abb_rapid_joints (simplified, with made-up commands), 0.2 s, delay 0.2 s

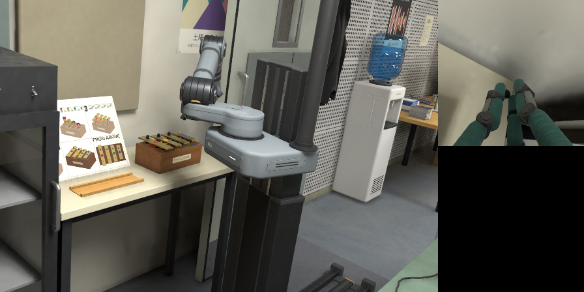R joints 48 81 57 94 -44 -40 128, -113 -673 165, -8 -82 -56, -5 -56 83, 17. Torso joints 796. Base. Camera 944 1162 690, -54 -79 -30, -84 53 12
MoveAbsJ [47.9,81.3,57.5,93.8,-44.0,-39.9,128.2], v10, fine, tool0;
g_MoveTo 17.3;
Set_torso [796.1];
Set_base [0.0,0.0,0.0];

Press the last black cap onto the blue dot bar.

MoveAbsJ [32.6,99.4,51.3,111.5,-34.0,-49.5,118.0], v400, fine, tool0;
g_MoveTo 14.4;
Set_base [0.0,0.1,0.0];
